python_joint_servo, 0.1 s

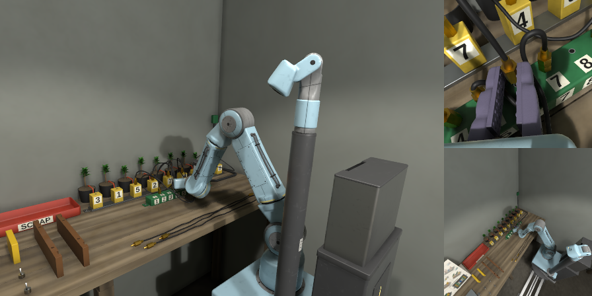R joints -12 26 -2 130 -157 66 -34, 604 -11 61, 88 -41 -24, -42 -91 0, 13. Torso joints 326. Base. Camera -342 725 510, 68 -69 -23, -70 -71 5
arm.servo_j([-0.210, 0.455, -0.038, 2.263, -2.731, 1.156, -0.589])
arm.gripper.move(0.013)
torso.move(0.326)
base.move(0.000, 0.000, 0.000)

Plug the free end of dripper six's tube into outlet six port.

arm.servo_j([-0.206, 0.474, -0.035, 2.262, -2.732, 1.151, -0.579])
arm.gripper.move(0.000)
